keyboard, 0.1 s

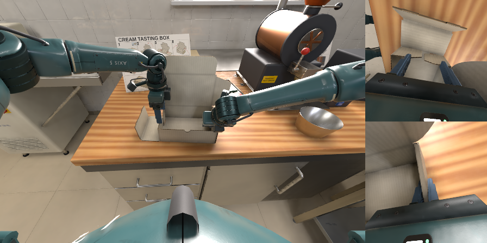R 130 406 408, 3 84 55, 100 -2 -4, 10. L -89 357 427, -1 100 2, 4 -2 100, 75. Base. Head 0 44. Camera 437, 0 69 73, 100 0 0

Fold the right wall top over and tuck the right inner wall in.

R> d1 f4 l1 x1
